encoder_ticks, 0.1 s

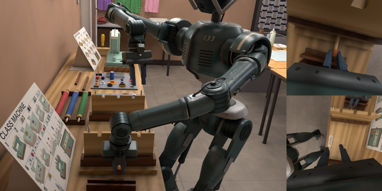R joints 111 31 -100 113 -72 70 -2, 387 -33 280, 3 24 -97, 99 -15 0, 32. L joints 76 20 -95 46 -77 75 -96, 576 150 49, -13 -23 -96, -87 49 0, 15. Torso joints 392. Base. Camera 1001 857 651, -54 -76 -37, -82 57 5
3315,2406,915,3338,1230,2850,2026,32,2912,2272,969,2576,1169,2902,957,15,392,0,0,2048

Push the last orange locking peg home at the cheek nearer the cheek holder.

3315,2406,915,3338,1230,2850,2026,32,2913,2273,968,2585,1167,2899,967,0,392,0,0,2048
